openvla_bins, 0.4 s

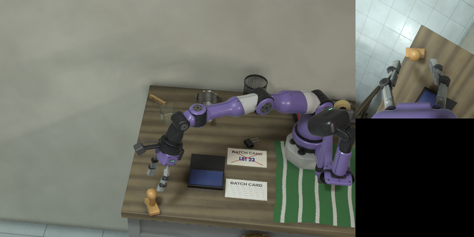R -62 174 1681, -33 80 50, -42 -60 68, 56. Camera 1358, 1 -75 -66

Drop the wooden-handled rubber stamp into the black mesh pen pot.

120 154 146 129 127 130 174
